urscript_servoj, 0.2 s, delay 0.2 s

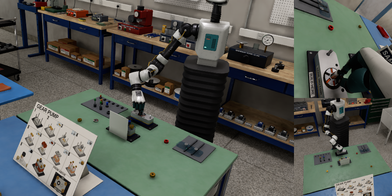R joints 10 31 92 53 -65 -32, 492 -347 74, 7 6 -100, 86 50 9, 0, tips 15 40 124, 16 54 125, 7 45 63, -10 43 56, -22 42 51. Torso joints 451. Base. Camera 1999 6 905, -89 -19 -43, -25 96 9
servoj([0.1720, 0.5432, 1.5977, 0.9311, -1.1318, -0.5623])
rq_move(255)
set_thumb([0.015, 0.040, 0.124])
set_index([0.016, 0.054, 0.125])
set_middle([0.007, 0.045, 0.063])
set_ring([-0.010, 0.043, 0.056])
set_little([-0.022, 0.042, 0.051])
set_torso([0.451])
set_base([0.000, 0.000, 0.0000])

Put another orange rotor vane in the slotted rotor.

servoj([0.1702, 0.5379, 1.5896, 0.9288, -1.1213, -0.5724])
set_thumb([0.017, 0.048, 0.122])
set_index([0.017, 0.046, 0.122])
set_ring([-0.010, 0.043, 0.055])
set_little([-0.021, 0.042, 0.051])
set_base([0.000, 0.000, -0.0003])
